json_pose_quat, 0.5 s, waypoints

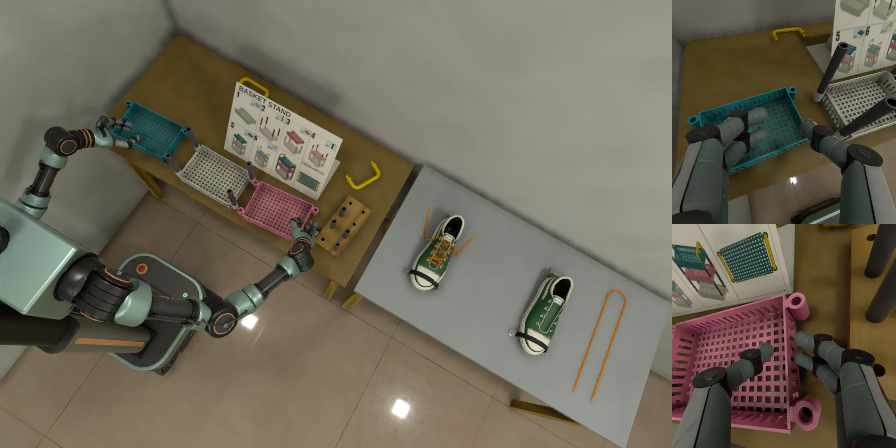R 589 -474 60, 64 31 -70, 10 -94 -32, 21, tips 0 -20 145, 12 19 146, -12 19 147. L 519 181 191, 72 -26 -64, -34 -94 0, 34, tips 0 26 145, 12 -25 146, -12 -25 147. Base. Camera 178 -675 1607, 29 6 -96, 50 -86 9
{"right": {"position": [0.589, -0.474, 0.060], "rotation": [0.170, -0.923, 0.007, -0.346], "gripper": 0.021, "thumb": [0.000, -0.020, 0.145], "index": [0.012, 0.019, 0.146], "middle": [-0.012, 0.019, 0.147]}, "left": {"position": [0.519, 0.181, 0.191], "rotation": [0.071, 0.893, -0.155, 0.417], "gripper": 0.034, "thumb": [0.000, 0.026, 0.145], "index": [0.012, -0.025, 0.146], "middle": [-0.012, -0.025, 0.147]}, "base": [0.000, 0.000, 0.000]}

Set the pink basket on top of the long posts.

{"right": {"position": [0.589, -0.475, 0.032], "rotation": [0.169, -0.923, 0.008, -0.346], "gripper": 0.022, "thumb": [0.000, -0.020, 0.146]}, "left": {"position": [0.519, 0.182, 0.191], "gripper": 0.033}}
